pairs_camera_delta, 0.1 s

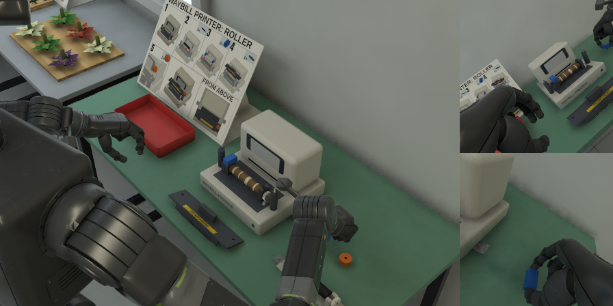R 216 194 1301, -9 67 73, 77 -42 48, 13, tips 14 28 124, 21 67 126, 7 45 63, -10 43 56, -22 42 51. L -236 0 1357, 35 66 67, -84 54 -9, 27, tips 15 -26 124, 24 -67 125, 7 -68 126, -10 -40 66, -21 -39 59. Base. Camera 1052, -1 -75 -66

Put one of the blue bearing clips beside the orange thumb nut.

R: position x=-1 y=+9 z=+9 rotation rx=+0.1 ry=+0.1 rz=+0.0 grip=-13 thumb thumb_x=+4 thumb_y=+27 thumb_z=-10 index index_x=-1 index_y=-28 index_z=-11 middle middle_x=+0 middle_y=+0 middle_z=+0 ring ring_x=+0 ring_y=-1 ring_z=+0 little little_x=+0 little_y=+0 little_z=+0 | L: rotation rx=+0.0 ry=+0.0 rz=+0.0 grip=-1 thumb thumb_x=+0 thumb_y=+0 thumb_z=+0 index index_x=+0 index_y=+1 index_z=+0 middle middle_x=+0 middle_y=+0 middle_z=+0 ring ring_x=+0 ring_y=+0 ring_z=+0 little little_x=+0 little_y=+0 little_z=+0
